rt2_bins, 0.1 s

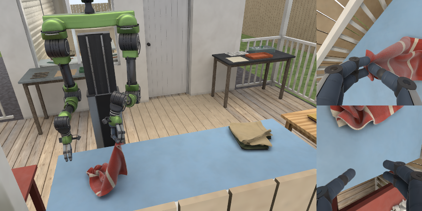R 376 -250 946, 50 0 -87, 87 0 50, 50, tips 0 -34 146, 12 33 147, -12 32 147. L 537 58 1119, 67 3 -74, -59 -57 -56, 0, tips 0 6 142, 12 -7 144, -12 -7 144. Base. Camera 1599 47 1857, -87 20 -45, 24 97 -4

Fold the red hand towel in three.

0 128 128 128 128 128 128 154 128 128 128 128 128 128 128 128 128 130 129 139 134 121 123 254 128 128 128 128 128 128 128 128 128 128 128 128
